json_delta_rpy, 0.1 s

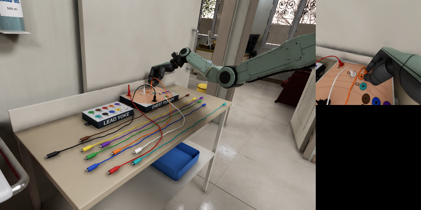R 822 170 86, -20 54 -82, 95 32 -2, 0, tips 18 41 148, 22 67 150, 8 54 76, -13 52 67. Base. Camera -114 749 424, 76 -52 -40, -53 -85 9

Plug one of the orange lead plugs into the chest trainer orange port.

{}
